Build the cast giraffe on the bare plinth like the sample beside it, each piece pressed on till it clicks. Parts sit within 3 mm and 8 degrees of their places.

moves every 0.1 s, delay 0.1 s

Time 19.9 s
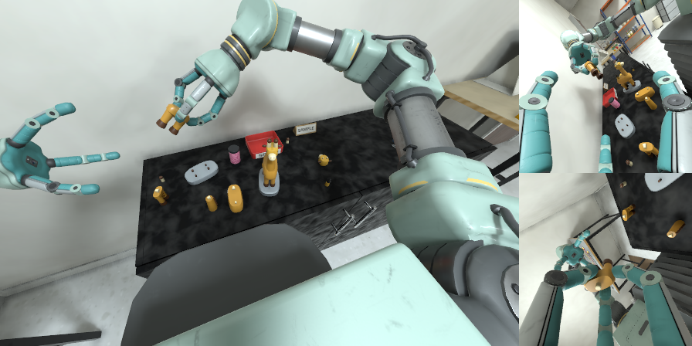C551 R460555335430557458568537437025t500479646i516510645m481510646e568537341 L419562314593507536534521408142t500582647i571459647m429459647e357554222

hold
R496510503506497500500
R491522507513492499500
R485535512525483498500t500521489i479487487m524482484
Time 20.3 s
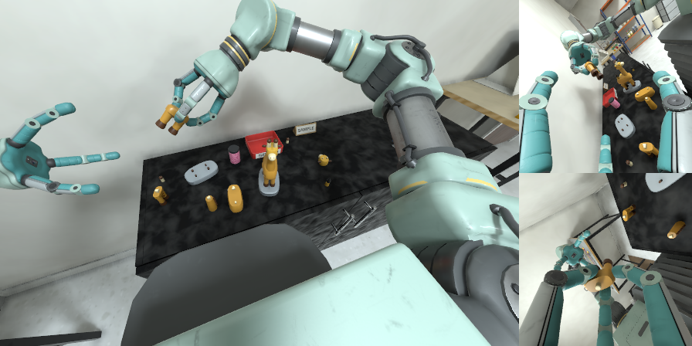C551 R459557336430558458569539438025t500479646i516510645m481510646e568537341 L419562314593507536534521408142t500582647i571459647m429459647e357554222

R481542515537473497500
R480543515545464495500
R481541514548457493500
R482538513547452491500
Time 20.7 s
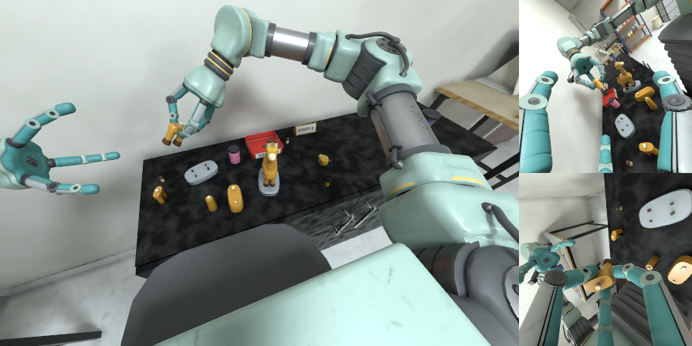C551 R454569340442574464582552475025t500479646i516509645m481510646e558536342 L419562314593507536534521408142t500582647i571459647m429459647e357554222

R483537513544449489500
R484537513540446487500
R484538513536444485500
R483542513532442482500
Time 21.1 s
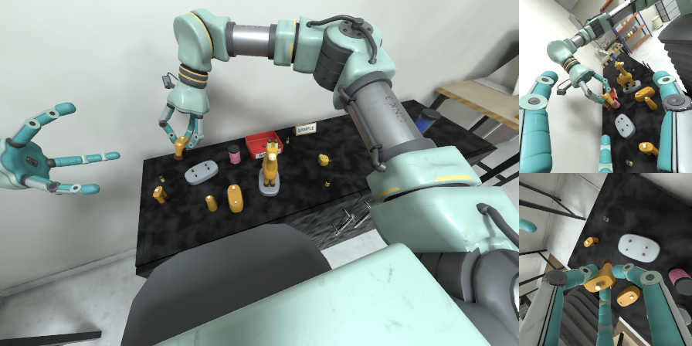C551 R449582345467592478583539540025t500479646i516509645m481510646e540529341 L419562314593507536534521408142t500582647i571459647m429459647e357554222

R482545513528442481500
R482549513521451482500
R485548511515462486500t499521489i480487488
R490540508508477491500
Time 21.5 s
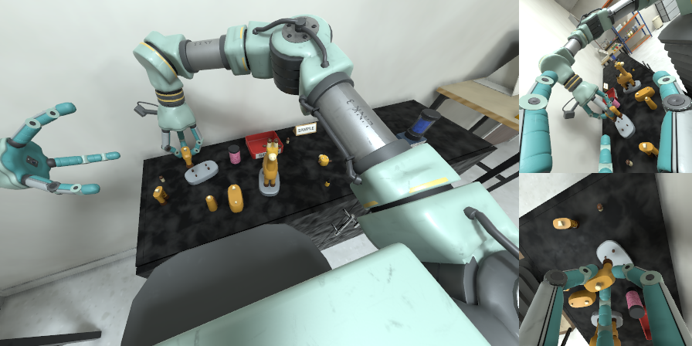C551 R445596349494600494551508586025t500479646i516509645m481510646e519528335 L419562314593507536534521408142t500582647i571459647m429459647e357554222

R496530504
R499518502502495498500
R501511500
R501505499
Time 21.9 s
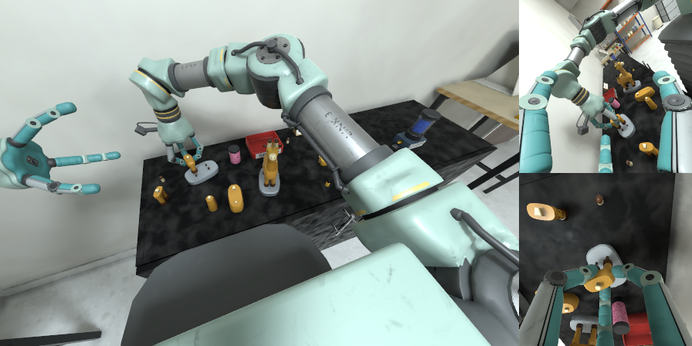C551 R443605351500600498538501593025t500479646i516509645m481510646e510533332 L419562314593507536534521408142t500582647i571459647m429459647e357554222

hold
R501501499
hold
hold
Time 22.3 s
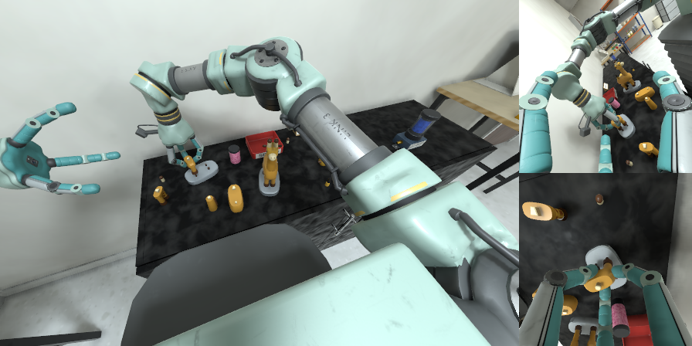C551 R443606351500600499538501593025t500479646i516509645m481510646e509534332 L419562314593507536534521408142t500582647i571459647m429459647e357554222

hold
hold
Ri481488489
R502498499t499522488
R503498499
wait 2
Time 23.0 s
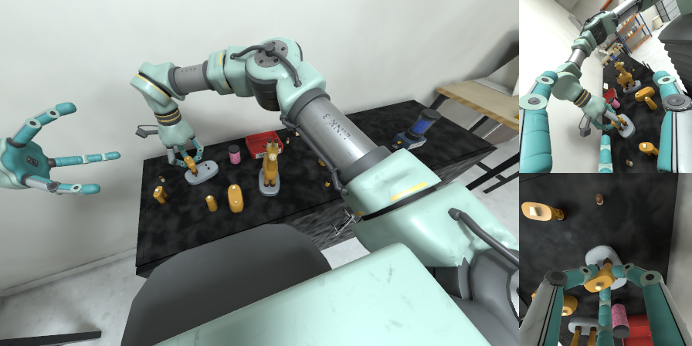C551 R443607351500600499538501593025t500479646i516509645m481510646e509534332 L419562314593507536534521408142t500582647i571459647m429459647e357554222

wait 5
R501499499
R500500498500499500500
R500502498
R500504498499499500500t499521489m524481483
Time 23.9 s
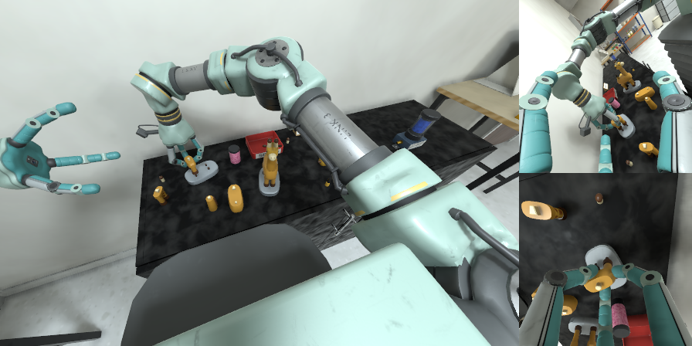C551 R443607351500600499538501593025t500479646i516509645m481510646e510534332 L419562314593507536534521408142t500582647i571459647m429459647e357554222

R501505499
R501506499
R502507499
R502507499
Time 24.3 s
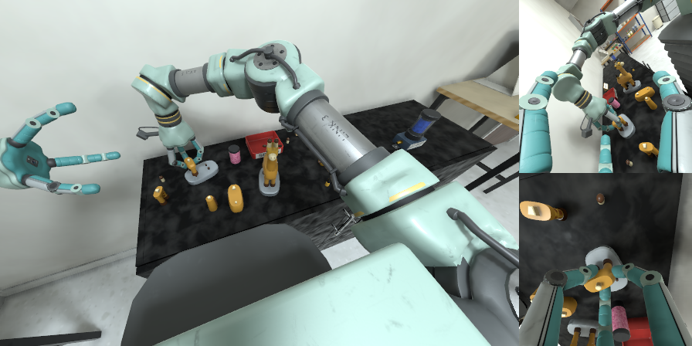C551 R443608351501600498537502593025t500479646i516509645m481510646e509535332 L419562314593507536534521408142t500582647i571459647m429459647e357554222

R502507499
R502507499t499521489i482488490
R502507499
R502507499
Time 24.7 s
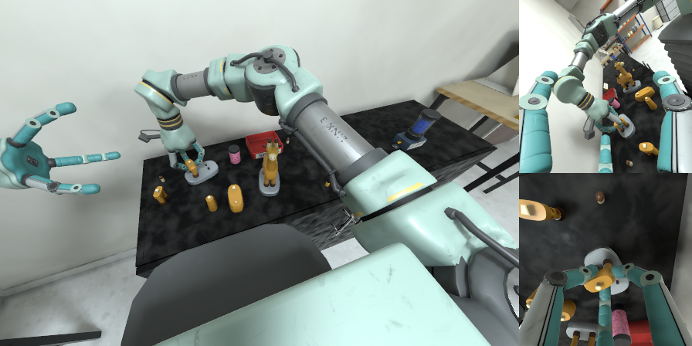C551 R443611351500600498537502593025t500479646i516509645m481510646e509537332 L419562314593507536534521408142t500582647i571459647m429459647e357554222

R502508499
R502510499
R501512499
R501514499500499500500
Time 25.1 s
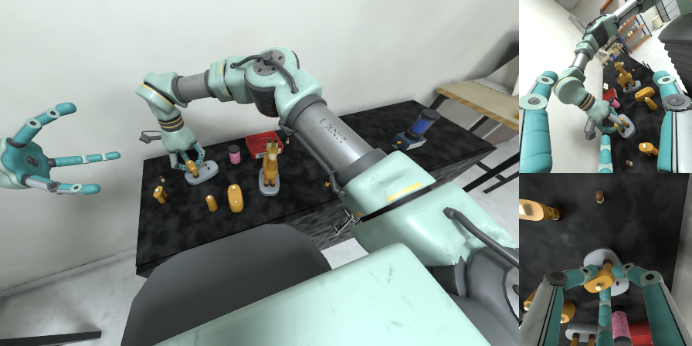C551 R442612352500600498537502593025t500479646i516509645m481510646e509538333 L419562314593507536534521408142t500582647i571459647m429459647e357554223

R501516499t500520490i477487485m526486484
R501499499500500500500
hold
hold
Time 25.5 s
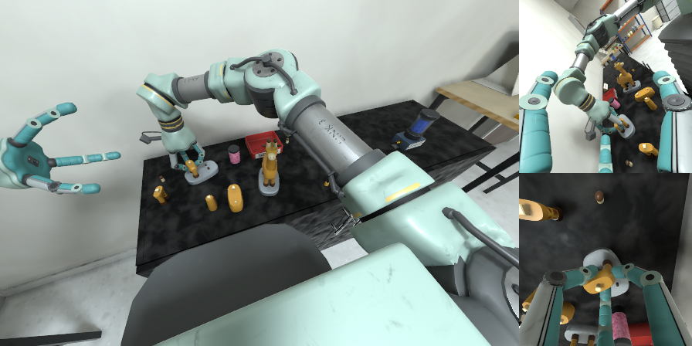C551 R442612352500600498536502593024t500479645i516509644m482511645e508538333 L419562314593507536534521408142t500582647i571459647m429459647e357554223

R502499499
hold
hold
R502498499t500511496i487492494m515491493 L503507501505501507500t500492500i493504500m507504500
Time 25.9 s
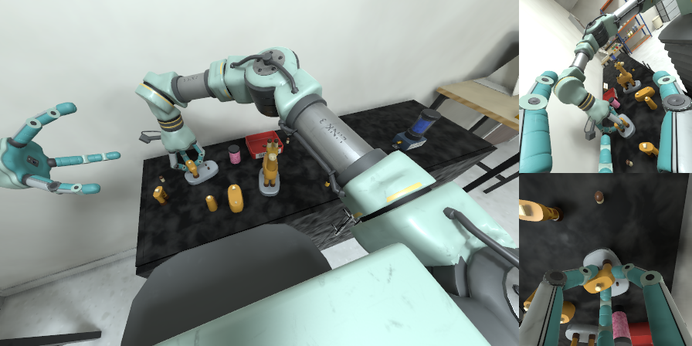C551 R442612351500600498537502593024t500479645i516509645m482511645e509538333 L419562314593507536534521408142t500582647i571459647m429459647e357554222

R502497499t500501500i498499500m502499500 L504516504510502514500t500488500i489506500m511506500
R502495499t500499500i501501500m499501500 L506524507519505527500t500489500i490506500m510506500
R501493499t500498499i502501499m498501499 L507527508526508538500t500491500i491505500m509505500
R502482499t500497499i502501499m497501499 L507526509531514547500t500494500i490506500m510506500
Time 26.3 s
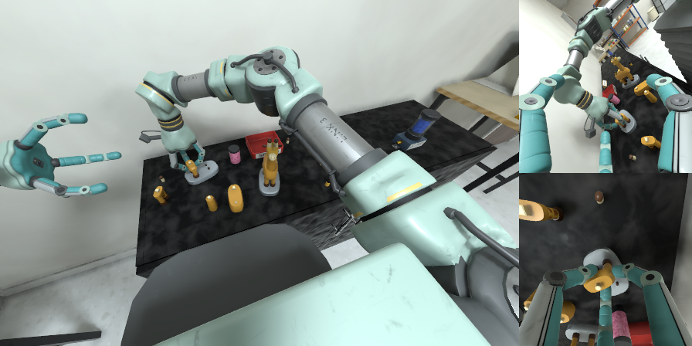C551 R442611351500600498537502593028t500477646i517510646m480512647e509537333 L420566315593514535530531410126t500571647i561465647m439465647e357554224

R503468499500501502500t500493500i507504500m494503500 L507524508533518551500t500495500i490506500m510506500
R507453501502505511500t500490500i510506501m491504500 L506522507533524552500t500495500i491506500m509505500
R513445503505510521500t500492501m493504501 L506521507531528552500t500493500i490506500m510506500
R518446505507516532500i506504501 L506520507529533551500t500492500i490506500m510506500
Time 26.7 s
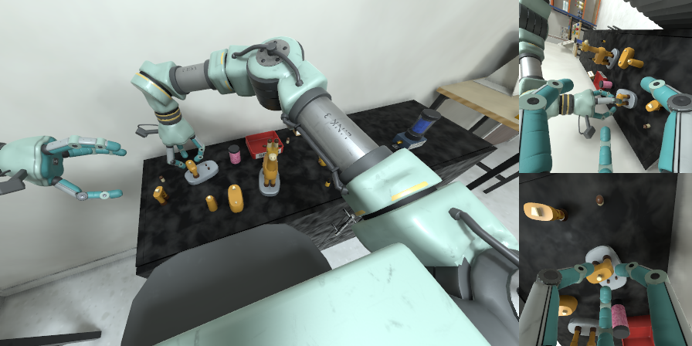C551 R443605351498600499538502593040t500471646i523513645m475515646e511533333 L422575317583546531492565424105t500564647i551471647m449471647e358550229

R523451506507521540500i503502501 L507520507525537550500t500492500i490505500m510506500e511469540
R526459506504525544500 L507519507522541548500t500492500i490506500m510506500
R528464506501527546500 L506520507518544547500t500492500i491505500m509505500
R531468507497530546500i501500500 L506521507514547545500t500491500i495503500m505503500
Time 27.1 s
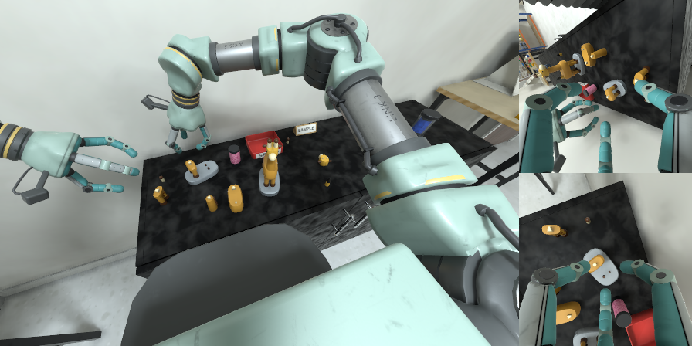C551 R447590354465593510552511585051t500466646i529517646m471517647e538528340 L422582319561576523436564457081t500555647i540477647m460477647e360542240

R535470509492533544500 L506523507510550543500t500491500i496502500m504502500
R542471513484538537500 L507525508505552541500t500489500
R549473517476543530500 L507528508501552539500t500494499i490506498m510506498
R556477522470546523500 L507532508498545533500t500497500i499500500m501500500
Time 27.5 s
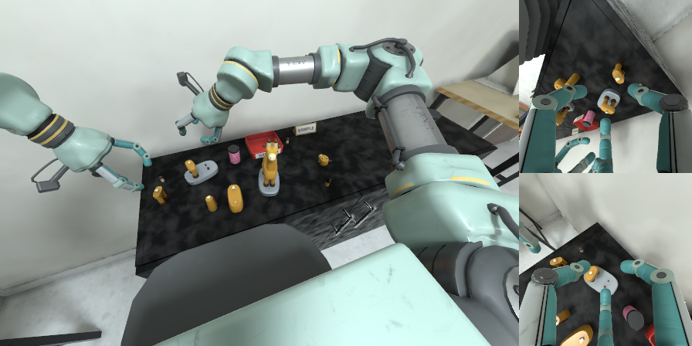C551 R455581357433571523565541564051t500466646i529517647m471517647e565538342 L423590321530595511405530505065t500544647i534481647m466480647e367532255

R560484525467547519500 L506535507496536525500t500498500
R564496527467544517500 L504531504497523516500e524496533
R564507527469539516500 L502525501
R553518522477528512500 L501517500
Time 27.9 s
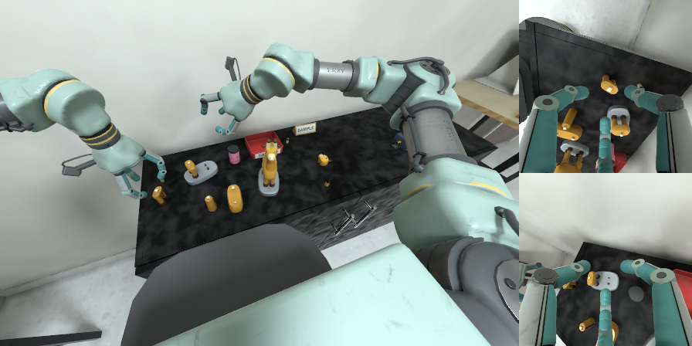C551 R472575365431564534571569514051t500466646i529517646m471517647e582544338 L424600323503600501410503544060t500539647i532481647m468481647e377527269

R537523515485518508500 L500511499m499500500
R520519507
L500503499500500500500
hold
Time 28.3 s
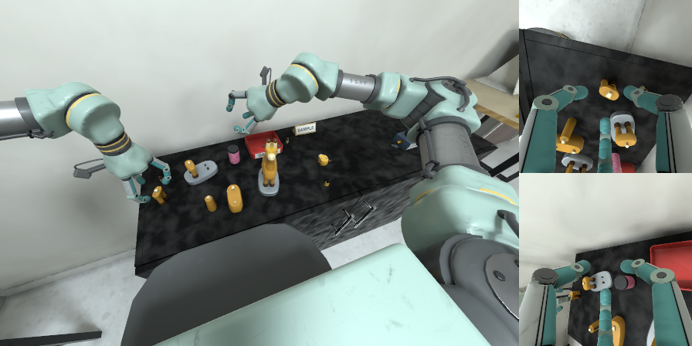C551 R485581371433564538562576482051t500466646i529517646m471517647e593551334 L424604323500600501412500548060t500539647i533481647m467481647e378528271

L500500498
R500499499
hold
hold
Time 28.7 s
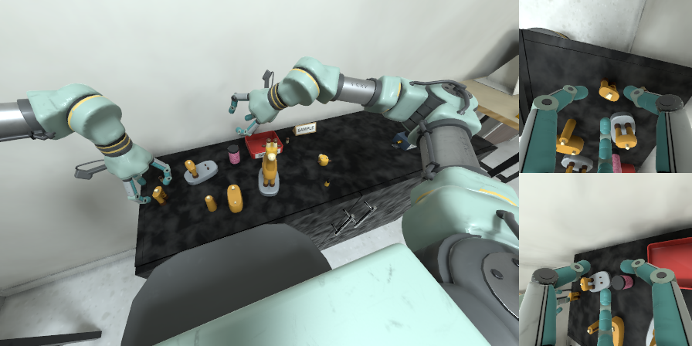C551 R486582371433564538562576481051t500466646i529517646m471517647e594552333 L424605323500600500412500548061t500539647i533481647m467481647e378528272

R500499499
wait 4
R499499499 L500498498
hold
R498499499
hold
L500498499
hold
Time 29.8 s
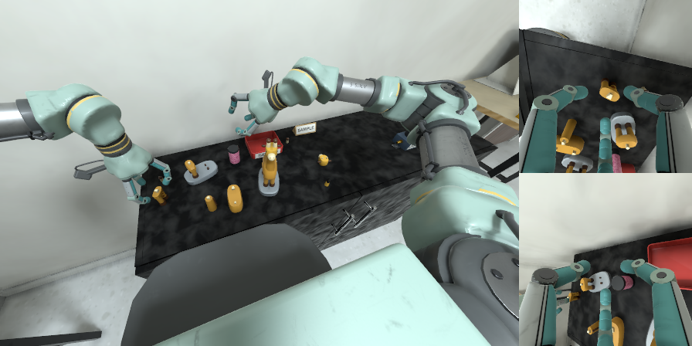C551 R486582371433564538562576481051t500466646i529517646m471517647e593552333 L424605323500600500412500548061t500539647i533481647m467481647e378528271

hold
L499508499t500491500i492505500m508505500
L499517499t500488500i490506500m511506500
L499524499499500500500t500496499i498501499m502501499
L499524500t500493498i490506497m510505497
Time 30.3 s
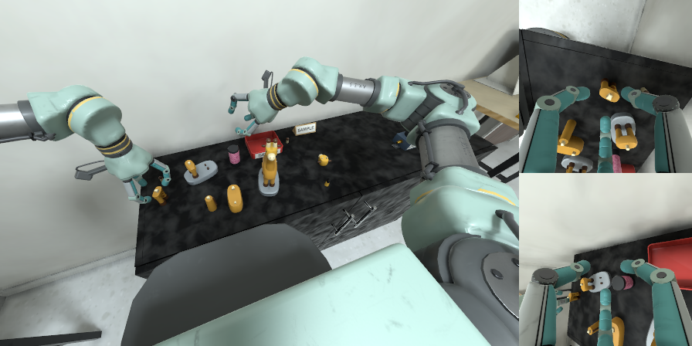C551 R486582371433564538562576481051t500466646i529517646m471517647e593552333 L424606323500600500412500548048t500532647i528484647m472484647e378529272

L499520500t500496500i497502500m503502500
L500515499t500492498i490506497m510506497
Lt500487496i484509493m516510493
Lt500501500i501500500m499500500
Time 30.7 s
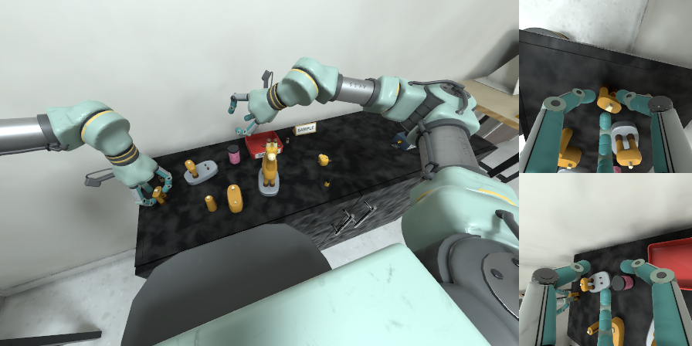C551 R486582371433564538562576481051t500466646i529517646m471517647e593552333 L423613323500600499412500548034t500526646i521488646m478487646e378533273

L500501499t500504502i506497503m495497503
Lt500506503i509495504m492495504
Li505497502
Lt500500501i501499500m498499500
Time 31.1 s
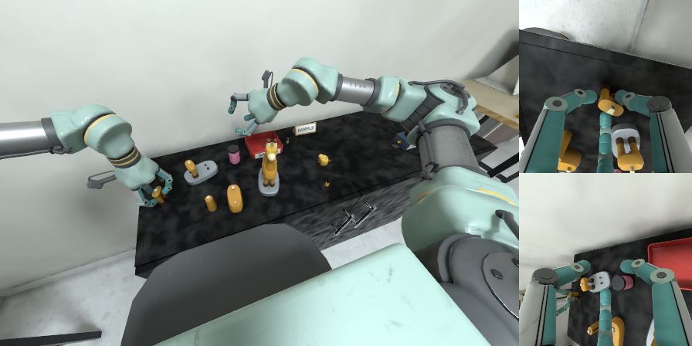C551 R486582371433564538562576481051t500466646i529517646m471517647e593552333 L423615323500600499412500548034t500526646i521488646m479488646e378534273

Lt500495500i496502500m504502500
Lt500487500i489506500m511506500
hold
Lt500496498i496502498m504502498
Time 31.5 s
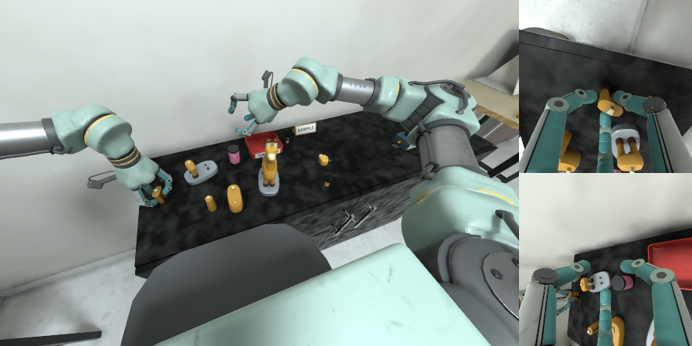C551 R486582371433564538562576481051t500466646i529517646m471517647e593552333 L423615323500600499412500548025t500519647i518490647m482489647e378534273

Lt500491495i489506494m512508493
Lt500483490i481511487m520513486
Lt500480489i477513485m524515484
Lt500483491i481511488m521514486
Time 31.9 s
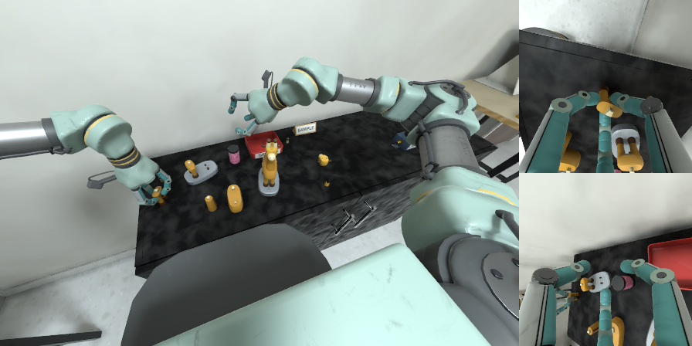C551 R486582371433564538562576481051t500466646i529517646m471517647e593552333 L423615323500600499412500548019t500517646i515491645m484490646e378534273

Lt500486494i485509492m517511490
Lm517512490
hold
Lt500486493i485508492
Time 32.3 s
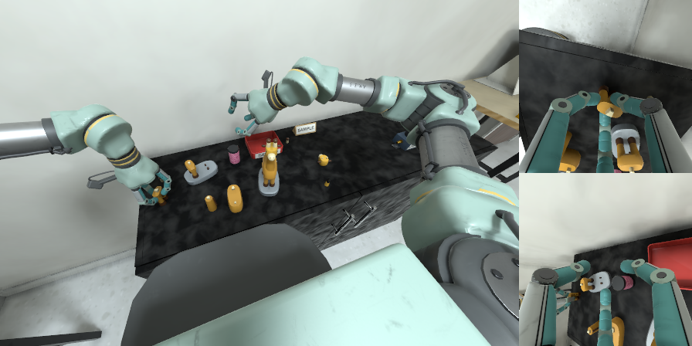C551 R486582371433564538562576481051t500466646i529517646m471517647e593552333 L423615323500600499412500548019t500517646i515492645m484490646e378534273

hold
L501497499
L502487501500503500500
L505476505500508500500
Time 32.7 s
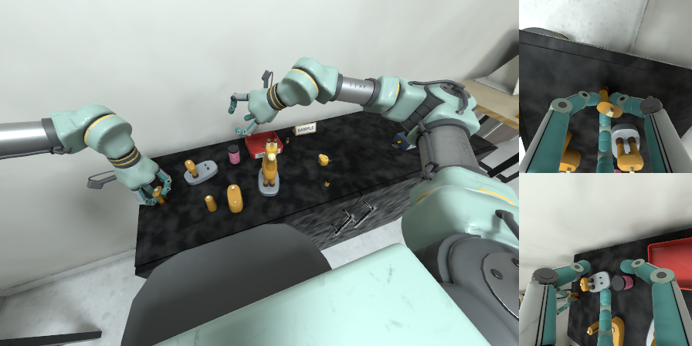C551 R486582371433564538562576481051t500466646i529517646m471517647e593552333 L423614323500600499412500548019t500517646i515491645m484490646e378534273

L511463513500523500500
L518456520500539500500
L523457526500553500500
L525462528500562500500
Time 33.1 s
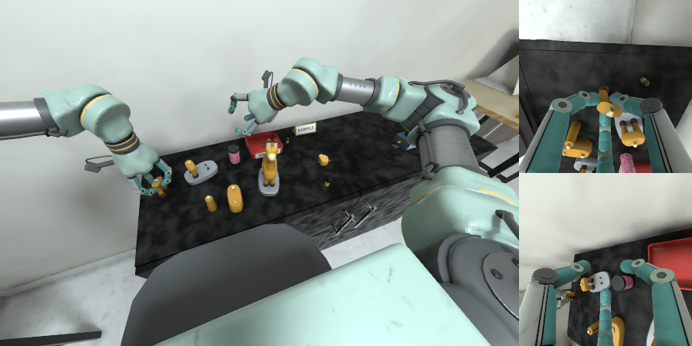C551 R486582371433564538562576481051t500466646i529517646m471517647e593552333 L426605327500600499426500567019t500517646i515491645m484490646e381529275

L525469528500566499500t500485492i484509491m518514488
L524474528500569499500t500483491i482510489m520515486
L524478527500570499500t500481489i479512487m523516484
R500498498 L524481528500570499500t500480489i478513486m524517483
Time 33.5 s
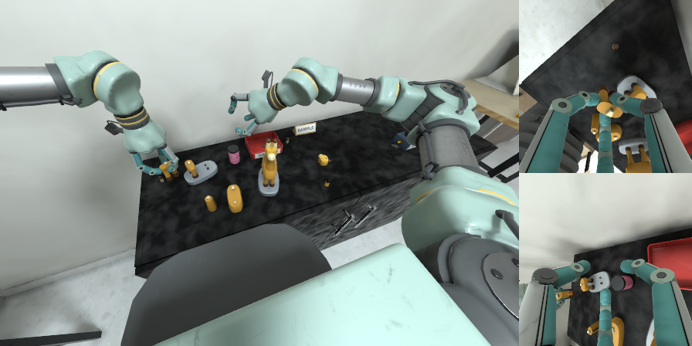C551 R486582371433564538562576481051t500466646i529517646m471517647e593552333 L434596335500600499483501598019t500517646i514491645m484490646e389522281

L524484528500570499500
L524487529500569499500
L525492530500570499500
L527497531500569499500
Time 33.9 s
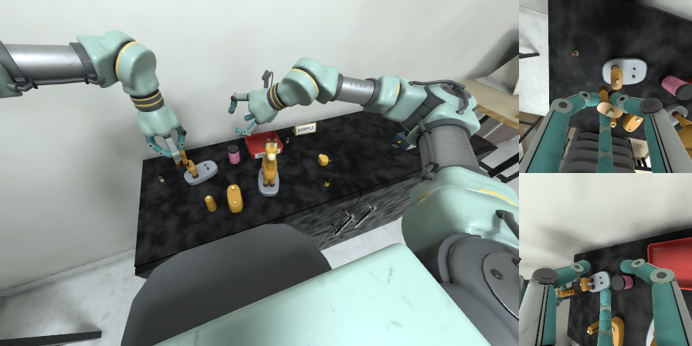C551 R486582371433564538562576481051t500466646i529517646m471517647e593552333 L441591344500600498551501586018t500517646i514491645m484490646e399520287

L528506533500568498500
L528516533501564498500
L523528527501551498500
L516536519501535499500
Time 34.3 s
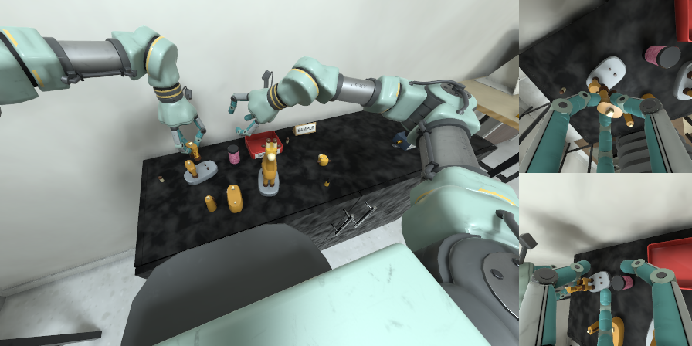C551 R486582371433564538562576481051t500466646i529517646m471517647e593552333 L449593354501600498594500535018t500517646i514492645m484490646e410522295

L509534510501520500500
L504527504t499486493i486508492m517514489
L501518500i487508493
L500511499
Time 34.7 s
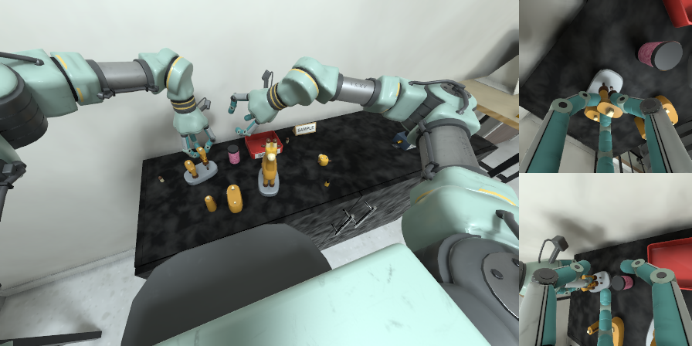C551 R486582371433564538562576481051t500466646i529517646m471517647e593552333 L452603358500600498599500512019t500517646i514491645m484491646e415529299

Lt499486493
L499502499
hold
hold
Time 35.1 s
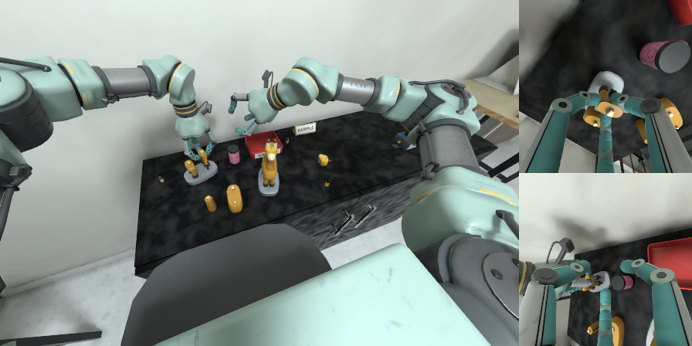C551 R486582371433564538562576481051t500466646i529517646m471517647e593552333 L452606358500600498599500511019t500517646i514492645m484491646e415531300

hold
L500499498
hold
L499499498499500499500
L498500498499501499500
L498502498499502498500
L498504498
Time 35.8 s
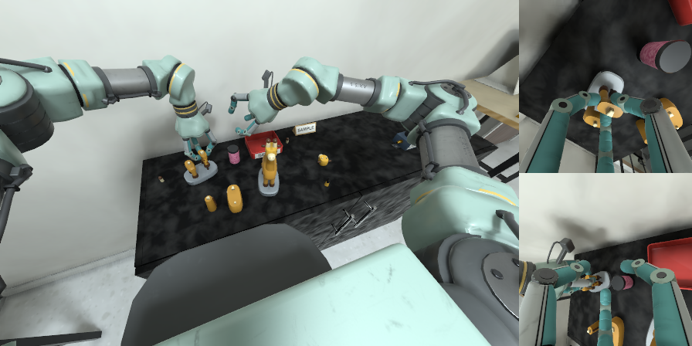C551 R486582371433564538562576481051t500466646i529517646m471517647e593552333 L452606358501600498599499511019t500517646i514492645m484491646e415531300

L499505498
L499506498
L500506498
L500506498
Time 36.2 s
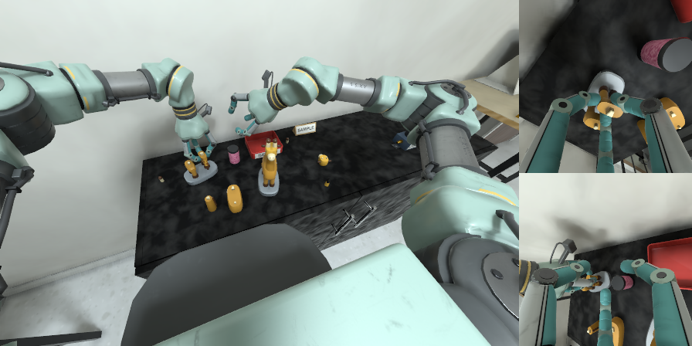C551 R486582371433564538562576481051t500466646i529517646m471517647e593552333 L452607358502600497599498510019t500517646i514492645m484491646e415533300

L500506498
L500506499
L499507498t499484492i486508492m518515488
L499507499t499484492
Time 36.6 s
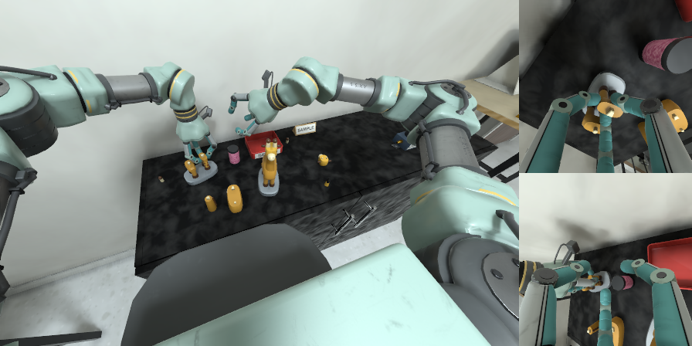C551 R486582371433564538562576481051t500466646i529517646m471517647e593552333 L452609358502600497599498510019t500517646i514492645m484491646e415534301

L499506498t499484492
L500508498t499483491i485509491m520515486
L500510498t499481490i483510490m522517484
L500511498t499479488i481512488m524518482
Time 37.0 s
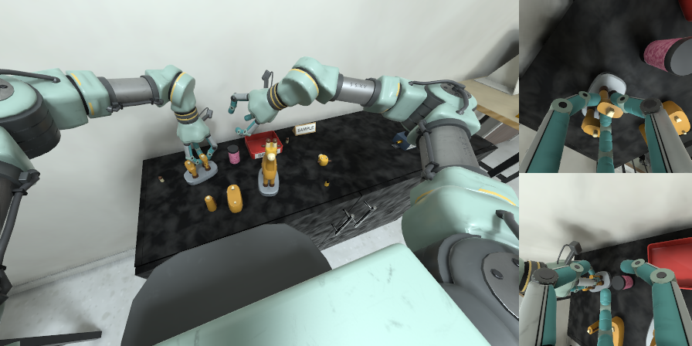C551 R486582371433564538562576481051t500466646i529517646m471517647e593552333 L452611358502600498599498510019t500517646i514492645m484491646e414535301

L500512498t499480489
L499514498t499480489m523518484
L499499499500500500500t500481490i478513486m525514485
hold
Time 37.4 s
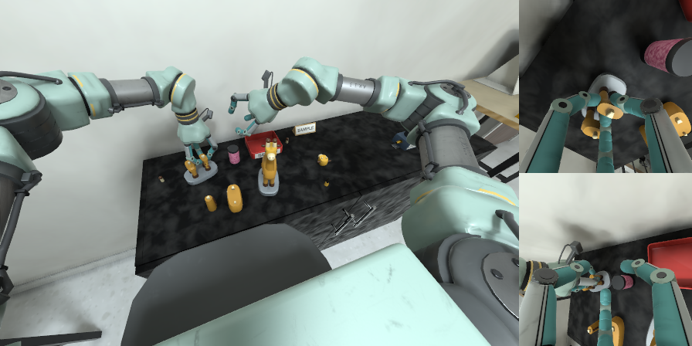C551 R486582371433564538562576481051t500466646i529517646m471517647e593552334 L452611359502600498599498510018t500516645i514492644m484491645e415535302

hold
hold
hold
hold
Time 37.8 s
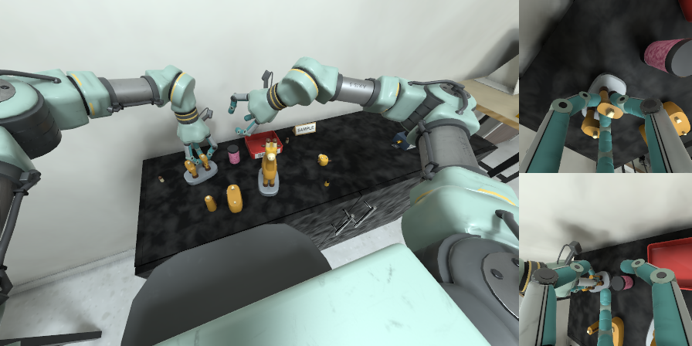C551 R486582371433564538562576480051t500466646i529517646m471517647e593552333 L452611358502600498599498510018t500516645i513491645m484490646e415535301

L500499498500500500500t500483491i480512487m523514486
L500498498t500492496i491506495m511507495
L500497498t500501500i500500501m500500501
L500494498t500502500i501499500m499499500
L500485499t500502500i502499500m498499500
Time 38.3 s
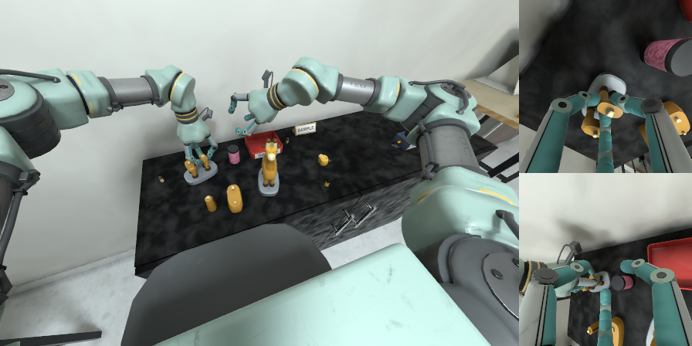C551 R486582371433564538562576481051t500466646i529517646m471517647e593552333 L452611358502600497599498510021t500518646i515491646m483490647e415535301

L499475499t500503499i503498499m497498499
L499468499t500506500i505497500m495498500
L498468499t500506501i506497501m494497500
L499476499m497499500
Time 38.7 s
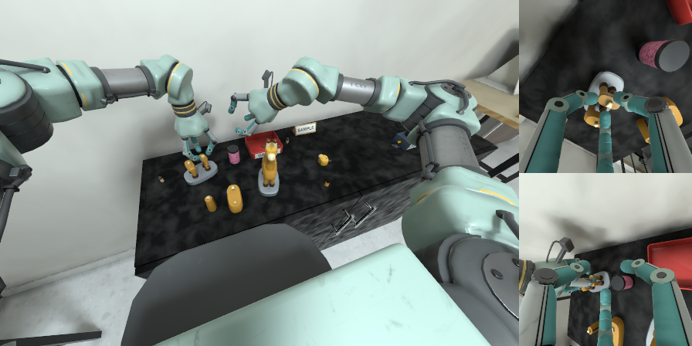C551 R486582371433564538562576481051t500466646i529517646m471517647e593552333 L452604358502600498599498510030t500523646i518489645m479487646e415531300

Lt500502501i503499501m499500500
Lt500501500
Lt500501500i502499500
L499498498
